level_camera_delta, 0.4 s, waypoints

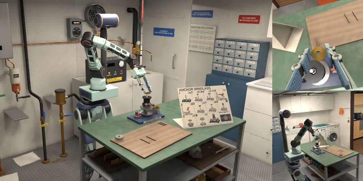R 97 536 1885, 46 75 -48, -73 0 -68, 40. Base. Camera 1640, 1 28 96, 100 -3 0

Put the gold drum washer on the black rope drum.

R501504520501499501461
